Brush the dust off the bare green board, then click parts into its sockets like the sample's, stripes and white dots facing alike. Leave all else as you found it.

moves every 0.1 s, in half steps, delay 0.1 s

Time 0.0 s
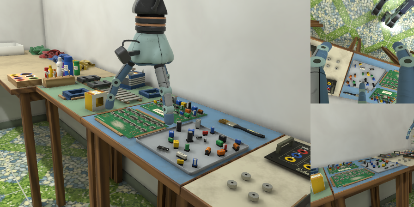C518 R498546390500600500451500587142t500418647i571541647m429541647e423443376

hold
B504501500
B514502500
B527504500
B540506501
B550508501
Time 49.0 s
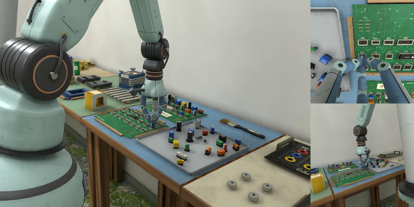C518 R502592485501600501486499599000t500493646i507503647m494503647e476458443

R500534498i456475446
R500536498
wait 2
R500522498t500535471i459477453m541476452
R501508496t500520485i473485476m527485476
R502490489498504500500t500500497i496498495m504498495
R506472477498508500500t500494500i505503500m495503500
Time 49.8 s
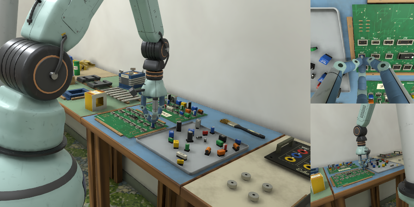C518 R502591485500600500486500599000t500493646i507503647m494503647e476458442

R516468451500518500500t500491502i507504500m492504500
R524478427500528500500
R529488412500534500500i504502501m496502501
R530496407500536500500t500499500i501501500
R531500401498538500500
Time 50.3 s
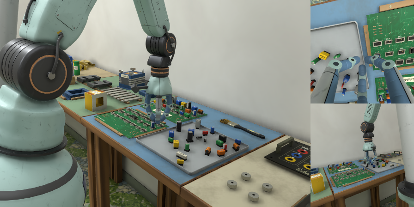C518 R508586468500600501509499600014t500485647i513507647m487507647e475451430

R531500401498538500500
R531500401498538500500
R531500401498538498500
R530502403498536498500
R530504405498536500500
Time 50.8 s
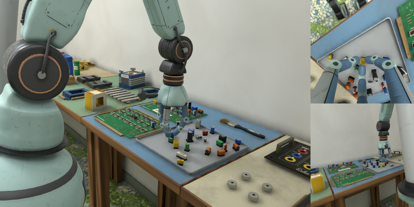C518 R516586441500600501544499590014t500485647i513508646m487507647e477449419

R528510416500532500500
R524516427500528500500
R516522451498518500500
R508522474498510498500
R503514491
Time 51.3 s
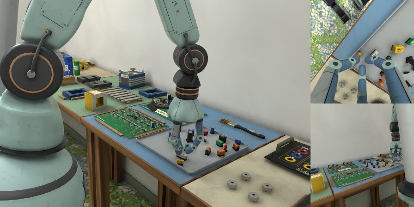C518 R523590422500600501564500577014t500485647i513508646m487507647e483451414

hold
R500502500
hold
hold
R502508502
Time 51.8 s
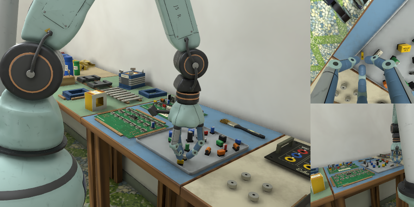C518 R523591421500600500565499576014t500485647i513508646m487507647e484452414

R503518504
R503522504
R502518502
R502510500
R500504500
